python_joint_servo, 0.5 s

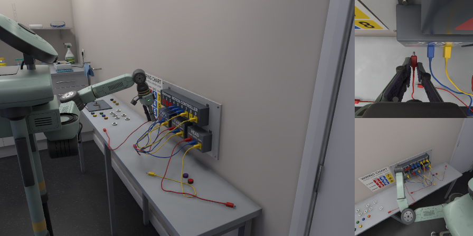R joints -84 98 71 97 84 94 160, 696 293 141, 26 2 -97, 9 -100 1, 14. Torso joints 598. Base. Camera 212 -1123 678, 39 86 -34, 91 -41 1
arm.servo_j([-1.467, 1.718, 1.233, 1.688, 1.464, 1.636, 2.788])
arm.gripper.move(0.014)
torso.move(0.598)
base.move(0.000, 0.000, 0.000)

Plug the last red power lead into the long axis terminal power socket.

arm.servo_j([-1.420, 1.726, 1.252, 1.631, 1.479, 1.632, 2.803])
arm.gripper.move(0.000)
